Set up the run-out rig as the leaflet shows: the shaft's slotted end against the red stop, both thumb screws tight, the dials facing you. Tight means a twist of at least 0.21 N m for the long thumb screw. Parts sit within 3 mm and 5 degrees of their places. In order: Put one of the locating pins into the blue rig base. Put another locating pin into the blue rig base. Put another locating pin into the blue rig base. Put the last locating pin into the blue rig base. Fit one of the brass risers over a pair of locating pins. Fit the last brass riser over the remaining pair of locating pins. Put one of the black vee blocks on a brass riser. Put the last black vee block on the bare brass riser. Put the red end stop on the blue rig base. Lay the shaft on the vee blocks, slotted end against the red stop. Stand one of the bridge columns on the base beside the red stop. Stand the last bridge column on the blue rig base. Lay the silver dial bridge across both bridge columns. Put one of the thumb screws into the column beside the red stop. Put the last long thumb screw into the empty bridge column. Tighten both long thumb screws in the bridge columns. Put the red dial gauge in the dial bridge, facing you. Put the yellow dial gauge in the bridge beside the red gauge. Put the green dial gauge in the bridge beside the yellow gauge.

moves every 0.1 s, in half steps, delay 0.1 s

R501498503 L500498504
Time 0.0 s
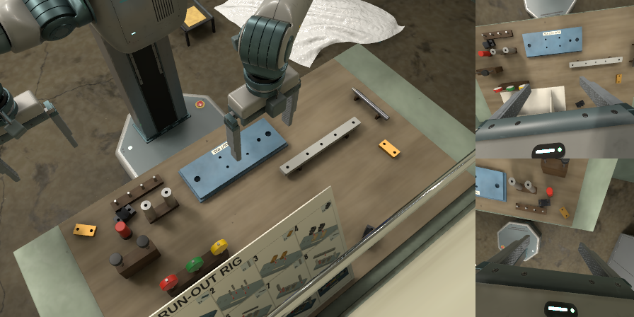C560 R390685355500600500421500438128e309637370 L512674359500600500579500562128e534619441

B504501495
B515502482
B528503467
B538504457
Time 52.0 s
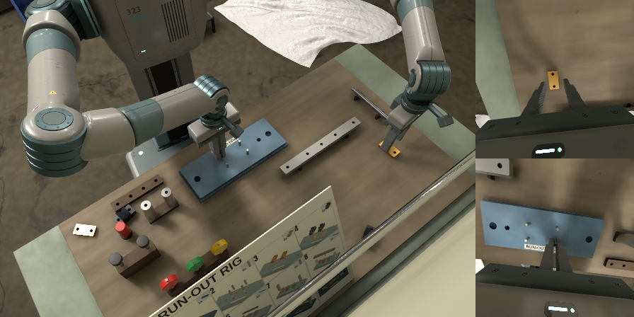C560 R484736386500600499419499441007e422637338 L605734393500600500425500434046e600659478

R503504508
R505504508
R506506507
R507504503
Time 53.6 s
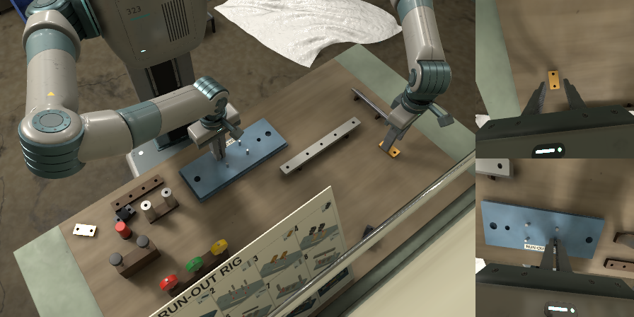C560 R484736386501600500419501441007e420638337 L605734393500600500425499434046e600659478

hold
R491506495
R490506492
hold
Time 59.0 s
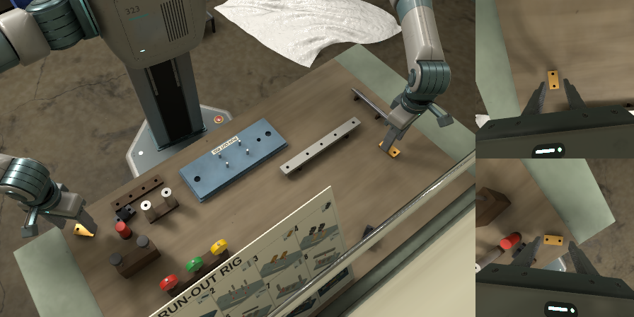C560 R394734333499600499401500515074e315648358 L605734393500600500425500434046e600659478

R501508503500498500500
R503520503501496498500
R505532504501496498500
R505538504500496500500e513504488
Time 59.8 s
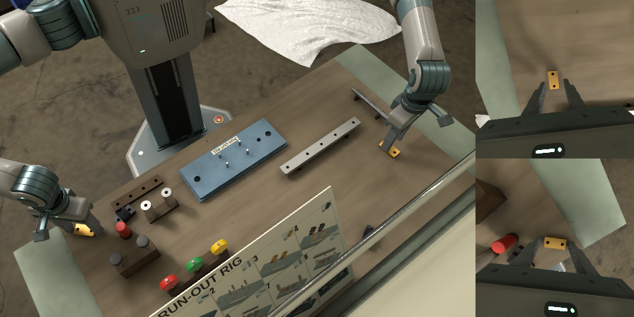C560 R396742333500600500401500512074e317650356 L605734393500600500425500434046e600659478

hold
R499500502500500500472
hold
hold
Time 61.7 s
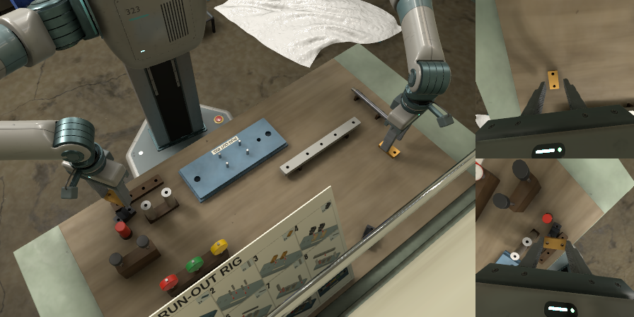C560 R426719349499600499408500539055e346631342 L605734393500600500425500434046e600659478

R609488561501528498500e637468467
R611496562501528498500e639474472
R609502561501528498500e643482480
R611506562501528498500e642486486
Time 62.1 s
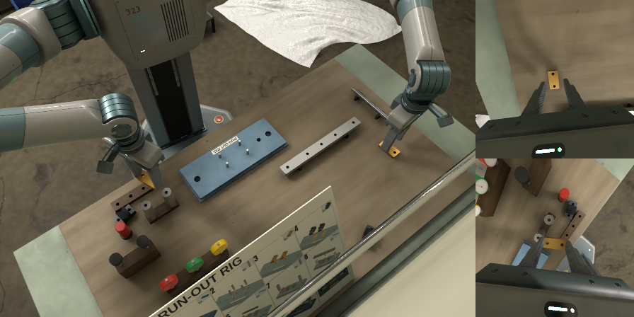C560 R446717360499600499416500555055e372625337 L605734393500600500425500434046e600659478

R609512561501528498500e641492494
R609518561501528498500e641500500
R608522559499528497500e638506508
R605524557499528497500e632510514
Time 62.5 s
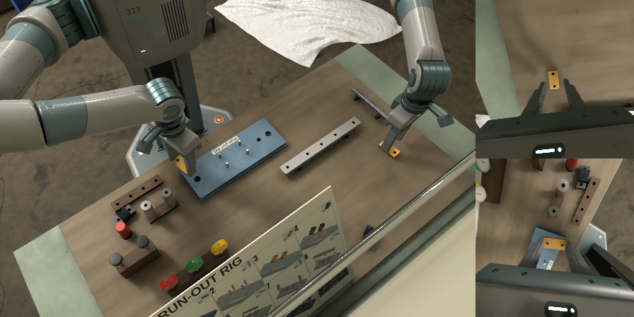C560 R467720371499600500428499569055e399624337 L605734393500600500425500434046e600659478

R593524553499526497500e617510519
R580522543501522498500
R555526530501514498500
R530532518501508498500
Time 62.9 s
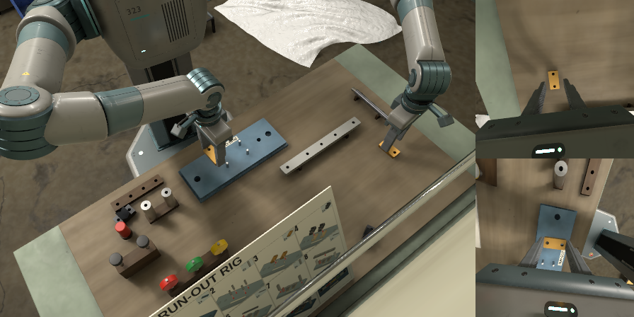C560 R484724380499600500439500580055e418626340 L605734393500600500425500434046e600659478

R510530506
R501522503
R499512502
hold
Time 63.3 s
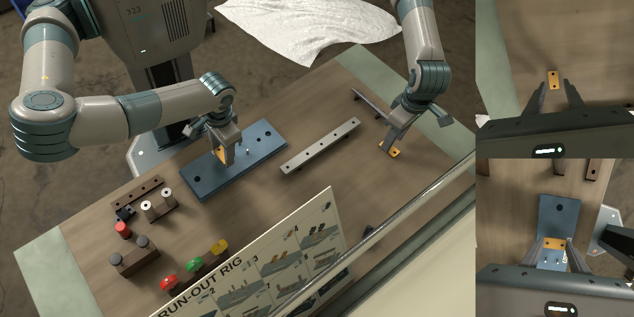C560 R487730382499600500441500581055e421630340 L605734393500600500425500434046e600659478

hold
hold
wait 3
R494498500
hold
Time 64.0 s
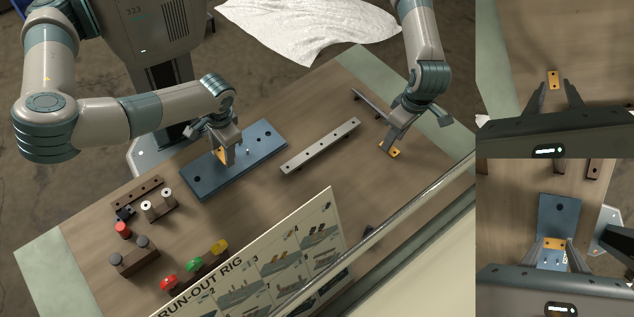C560 R487730382500600500441500581055e421630340 L605734393499600500425500434046e600659478

hold
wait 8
R499500502
R499504502
R499508502
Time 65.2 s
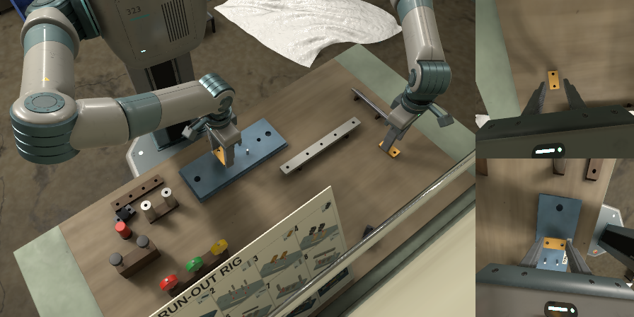C560 R486730382500600500441500581055e421630340 L605734393500600500425500434046e600659478

R498510499
R498510499
R497510501
R497510501
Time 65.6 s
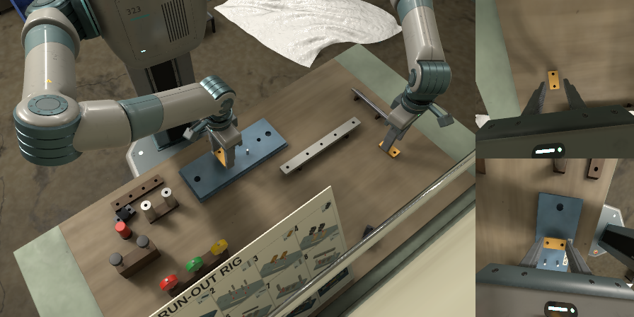C560 R487733382500600500441500581055e421632339 L605734393500600500425500434046e600659478

R497510501
R497510501
R497510501
R497510501
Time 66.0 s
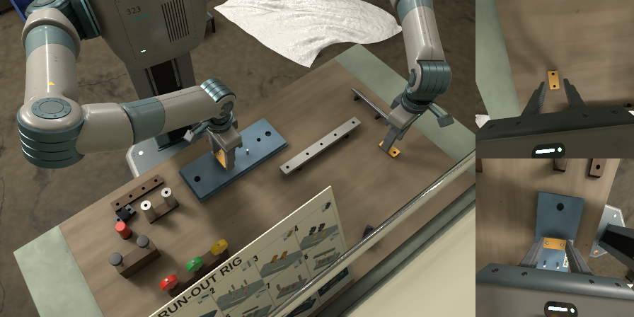C560 R487735382499600500441500581055e422633339 L605734393500600500425500434046e600659478

R497510501
R497510501
R497510501
R497508501
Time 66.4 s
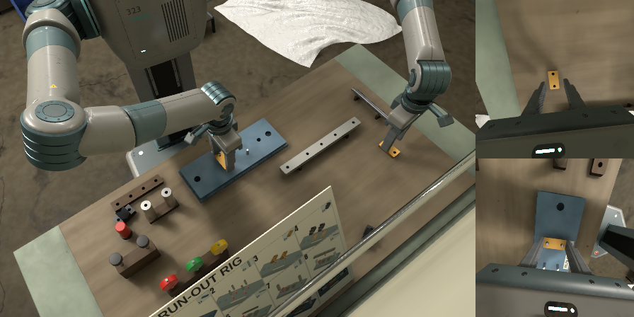C560 R487737382500600500441500581055e422635339 L605734393500600500425500434046e600659478

R497508501
R497498501
hold
hold
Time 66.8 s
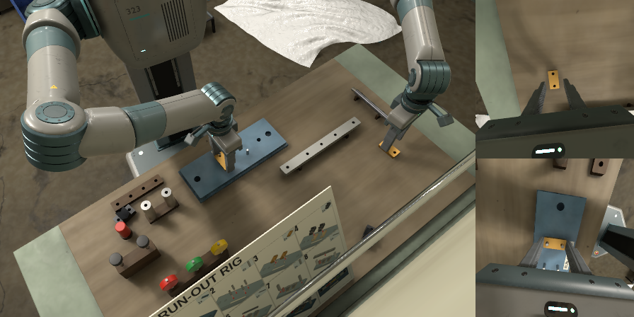C560 R487737382500600500441500581055e422635339 L605734393500600500425500434046e600659478

hold
hold
hold
R497498501500500500516 L500506500500502500500
R497496501 L502518501500504500500
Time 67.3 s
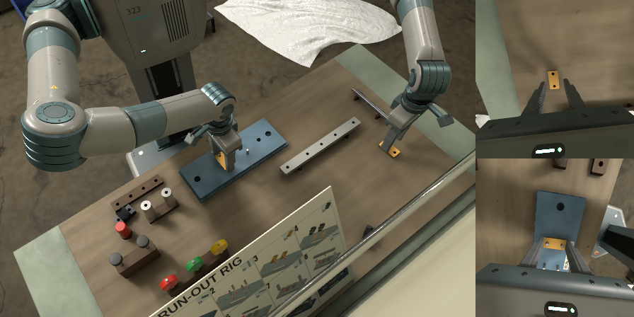C560 R487737382500600500441500581058e422635339 L605734393500600500425499434046e600659478

R497486501 L502530501500506500500
R498472499 L500534500500506500500
R491454496498504499500 L500530500
R478442490498510499500 L497522501
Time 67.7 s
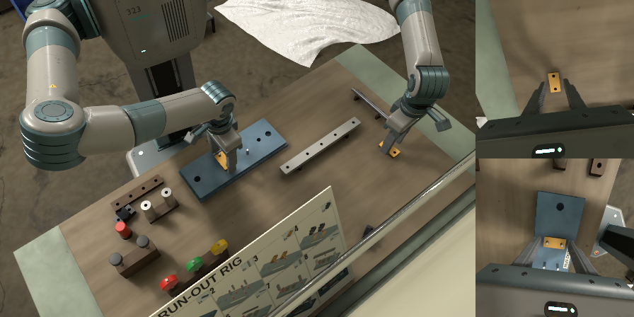C560 R487734382500600500441500581071e421632339 L606740393499600500422499437046e600662477

R457442477499522502500
R440450466499532504500 L497502501499500497472
R427460457498540506500e424470490
R421468455498542506503e421470493
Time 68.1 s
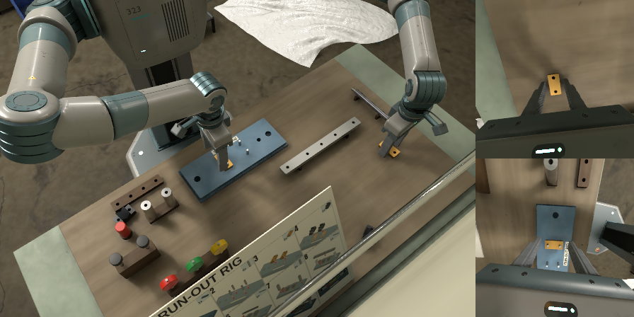C560 R479724377498600499454500589071e409625338 L606742393500600500422500437027e600663478

R422472453500544506500e419474495
R422474453500544506500
R421476455500544506500
R421480455498544506500 L497498501500500500500
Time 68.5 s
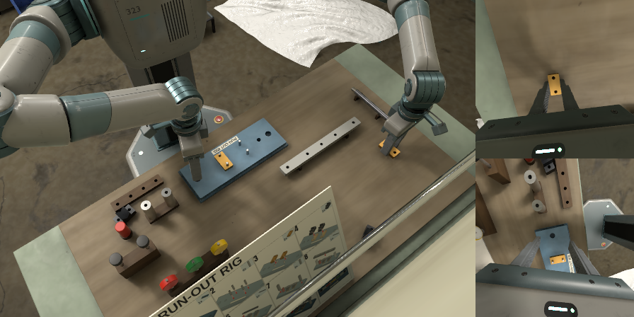C560 R465719368495600499480500598074e393621337 L606742393500600500422500437027e600663478

R420488457500544506500
R421492455500544506500e424500503
R421496455502544507500e423500505
R421498455502544507500
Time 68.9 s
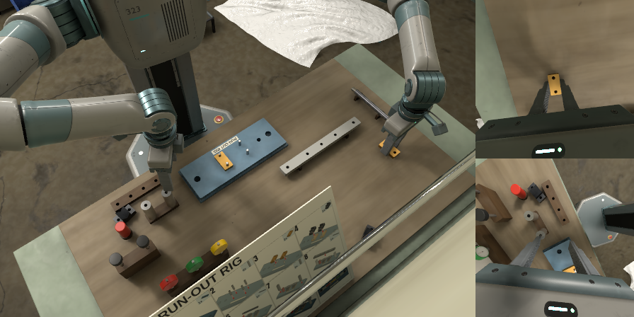C560 R451717360491600501509499600074e378620338 L606742393500600500422500437027e600663478

R421498455502542507500
R421498455502542507500
R422498457502544507500
R422500457500544506500e432510515
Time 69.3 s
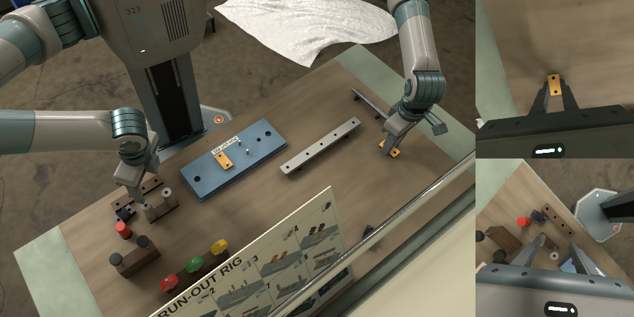C560 R436717351488599506535499594074e362623339 L606742393500600500422500437027e600663478

R426512459500542506500e435514514
R431524461500538504500
R449542472500528504500e460544500
R467550481500516504500e476554491
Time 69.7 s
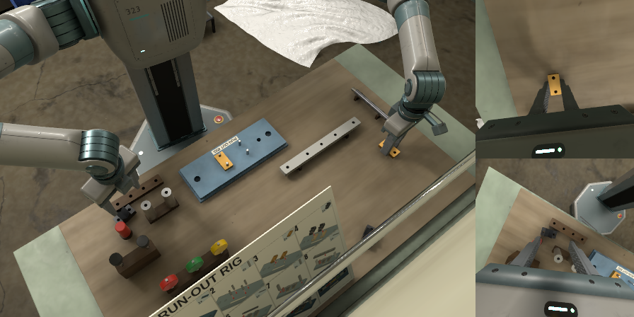C560 R424720344487599510558499581074e351627342 L606742393500600500422500437027e600663478

R484546492499508502500
R493532497
R497516501
hold
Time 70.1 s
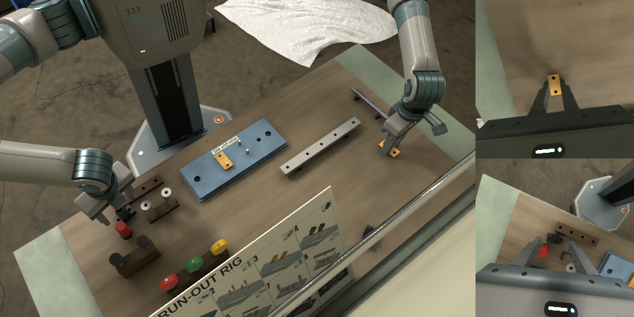C560 R421728342487599511563500578074e349633340 L606742393500600500422500437027e600663478

R499500502
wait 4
R499500502 L499498502
hold
hold
R499498502
hold
hold
L499486502
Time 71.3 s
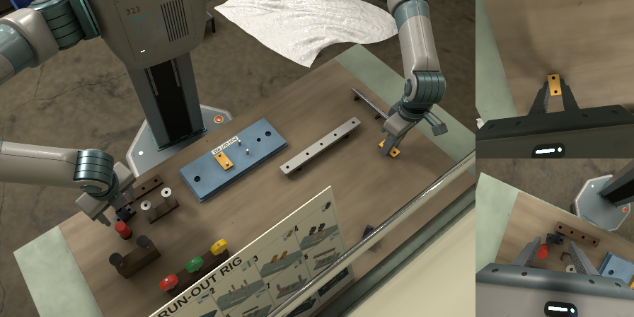C560 R421728342487599510563500578074e350633340 L606742393500600500422500437027e600663478

L493476502
L474464501
L448462502
L420460502500502500500
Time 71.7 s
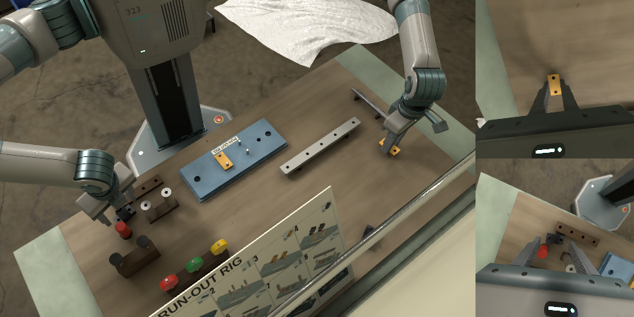C560 R421728342487599510563500578074e350633340 L603738393500600500422500437027e600661478

L397464501e501482487
L382468500
L378470500
L378474500501502503500
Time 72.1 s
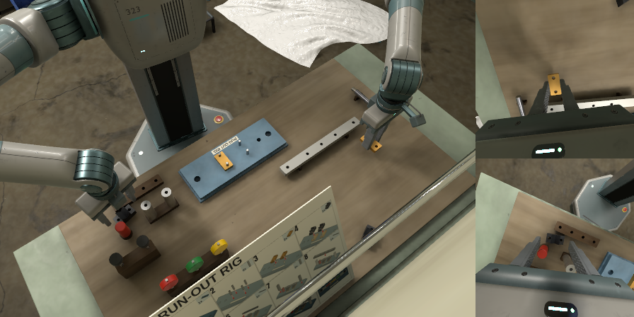C560 R421728342487599510563500578074e350633340 L585732393501600499422500438027e600658477

L378478500
L375482502
L375486502500502500500e488492442
L375486502e484488436
